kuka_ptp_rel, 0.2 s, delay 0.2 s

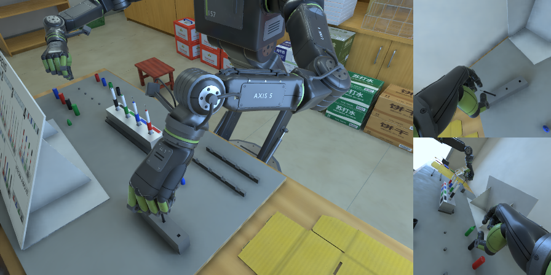R joints 57 63 -63 78 143 -51 -79, 545 -270 925, 24 47 -85, 39 76 52, 9, tips 18 30 106, 18 65 107, 6 43 74, -10 40 66, -22 39 60. L joints 65 43 -49 73 52 -72 21, 645 329 939, 0 1 -100, -100 -1 0, 7, tips 18 -31 106, 18 -63 107, 7 -44 74, -10 -40 66, -21 -39 60. Torso joints 392. Base. Camera 790 610 1361, -52 -54 -66, -70 72 -3

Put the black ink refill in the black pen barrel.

L: PTP_REL {A1 -0.18, A2 -0.07, A3 -0.03, A4 -0.11, A5 -0.09, A6 0.24, A7 0.00}
L: GRIP(0.0)
L: SET_thumb({thumb_x 0.0, thumb_y -2.6, thumb_z 0.0})
L: SET_index({index_x 0.0, index_y 2.9, index_z 0.1})
